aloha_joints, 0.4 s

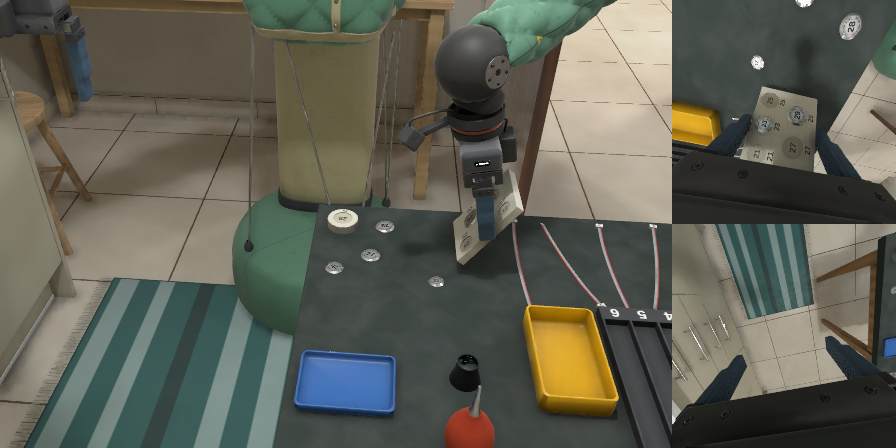R joints 97 43 -87 90 -84 98 -133, 853 -236 257, 0 0 -100, 0 100 0, 110. L joints 110 44 -122 99 94 -79 142, 805 315 82, 0 19 -98, -100 -1 -1, 88. Torso joints 581. Camera 1536 179 600, -79 -7 -61, -9 100 0
[1.919, 0.764, -2.136, 1.730, 1.636, -1.379, 2.474, 0.80, 1.700, 0.756, -1.514, 1.564, -1.471, 1.708, -2.323, 1.00, 0.581]

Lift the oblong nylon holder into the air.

[1.924, 0.698, -2.193, 1.783, 1.475, -1.591, 2.595, 0.55, 1.698, 0.753, -1.515, 1.559, -1.472, 1.708, -2.325, 1.00, 0.581]
